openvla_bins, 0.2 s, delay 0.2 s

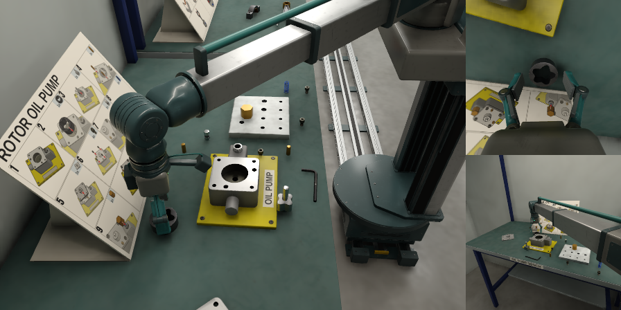R -139 114 750, 4 74 67, 18 66 -73, 72. Base. Camera 1477, -3 -74 -67

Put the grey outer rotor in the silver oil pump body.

128 128 128 128 128 128 191 128 128 128
